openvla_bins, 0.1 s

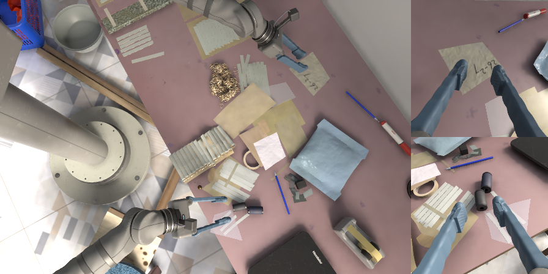R 50 213 932, 85 -4 52, 16 97 -19, 42. L 299 -239 1007, 77 33 56, -6 89 -45, 38. Camera 1750, 0 -20 -98

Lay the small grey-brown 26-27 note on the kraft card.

128 128 128 128 128 128 86 129 129 129 139 127 134 78
